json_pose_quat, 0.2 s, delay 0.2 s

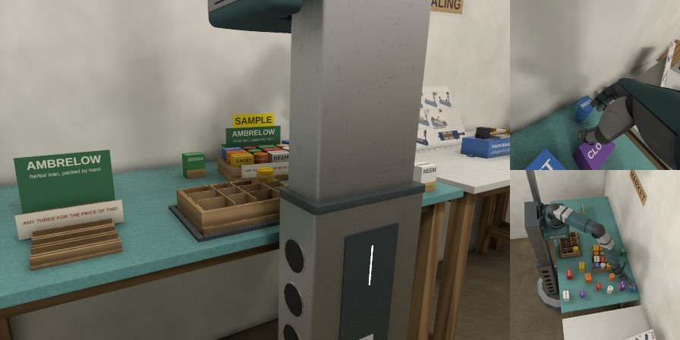R 584 -404 115, 32 15 -94, 42 -91 0, 51, tips 15 14 125, 21 79 125, 4 80 125. Base. Camera -613 486 322, 86 -45 -25, -47 -88 0
{"arm": {"position": [0.584, -0.404, 0.115], "rotation": [0.039, -0.961, -0.211, -0.173], "gripper": 0.051, "thumb": [0.015, 0.014, 0.125], "index": [0.021, 0.079, 0.125], "middle": [0.004, 0.080, 0.125]}, "base": [0.000, 0.000, 0.000]}

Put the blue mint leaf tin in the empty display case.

{"arm": {"position": [0.584, -0.402, 0.115], "rotation": [0.039, -0.961, -0.212, -0.173]}, "base": [0.010, 0.000, -0.002]}
